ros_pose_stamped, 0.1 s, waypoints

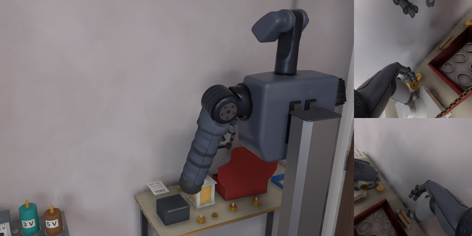R 554 -86 1041, 0 0 -100, 91 42 0, 29, tips 15 25 125, 24 69 126, 6 69 125, -10 40 66, -21 39 60. L 495 64 916, 0 0 -100, -98 18 0, 26, tips 15 -26 124, 24 -68 126, 6 -67 125, -10 -40 65, -21 -38 58. Camera -878 737 1721, 88 -34 -33, -36 -93 0
right_pose: {position: {x: 0.5542, y: -0.0860, z: 1.0406}, orientation: {x: -0.538, y: -0.843, z: -0.001, w: 0.001}}
right_gripper: {position: 0.0295}
right_thumb: {thumb_x: 0.0150, thumb_y: 0.0245, thumb_z: 0.1249}
right_index: {index_x: 0.0242, index_y: 0.0689, index_z: 0.1257}
right_middle: {middle_x: 0.0061, middle_y: 0.0691, middle_z: 0.1254}
right_ring: {ring_x: -0.0098, ring_y: 0.0400, ring_z: 0.0660}
right_little: {little_x: -0.0215, little_y: 0.0389, little_z: 0.0596}
left_pose: {position: {x: 0.4953, y: 0.0638, z: 0.9157}, orientation: {x: 0.639, y: -0.769, z: 0.000, w: 0.002}}
left_gripper: {position: 0.0265}
left_thumb: {thumb_x: 0.0152, thumb_y: -0.0261, thumb_z: 0.1242}
left_index: {index_x: 0.0240, index_y: -0.0676, index_z: 0.1256}
left_middle: {middle_x: 0.0061, middle_y: -0.0674, middle_z: 0.1254}
left_ring: {ring_x: -0.0096, ring_y: -0.0401, ring_z: 0.0651}
left_little: {little_x: -0.0209, little_y: -0.0382, little_z: 0.0577}

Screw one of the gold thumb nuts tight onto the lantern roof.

right_pose: {position: {x: 0.5548, y: -0.0840, z: 1.0410}, orientation: {x: -0.538, y: -0.843, z: 0.000, w: 0.001}}
right_gripper: {position: 0.0293}
right_thumb: {thumb_x: 0.0151, thumb_y: 0.0245, thumb_z: 0.1249}
right_middle: {middle_x: 0.0060, middle_y: 0.0692, middle_z: 0.1253}
right_ring: {ring_x: -0.0099, ring_y: 0.0402, ring_z: 0.0657}
right_little: {little_x: -0.0213, little_y: 0.0389, little_z: 0.0597}
left_pose: {position: {x: 0.4957, y: 0.0649, z: 0.9162}, orientation: {x: 0.641, y: -0.768, z: 0.002, w: -0.002}}
left_gripper: {position: 0.0268}
left_thumb: {thumb_x: 0.0154, thumb_y: -0.0262, thumb_z: 0.1243}
left_index: {index_x: 0.0239, index_y: -0.0671, index_z: 0.1256}
left_middle: {middle_x: 0.0061, middle_y: -0.0663, middle_z: 0.1253}
left_ring: {ring_x: -0.0097, ring_y: -0.0400, ring_z: 0.0659}
left_little: {little_x: -0.0208, little_y: -0.0382, little_z: 0.0580}
